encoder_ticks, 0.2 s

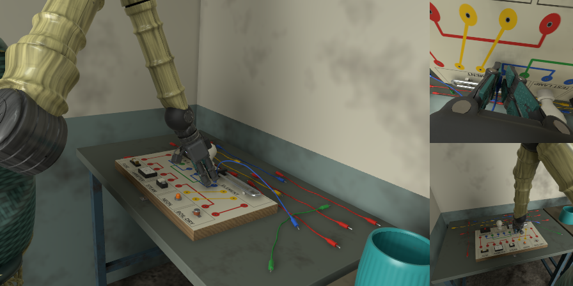R joints 141 -14 -7 129 14 8 27, 646 -275 68, 37 -26 -89, 58 81 0, 12. Torso joints 579. Base. Camera -309 -840 566, 82 47 -33, 51 -86 5
3653,1890,1966,3515,2206,2140,2359,12,579,0,0,2048

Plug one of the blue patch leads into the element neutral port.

3640,1903,1967,3505,2200,2123,2355,5,577,0,0,2048
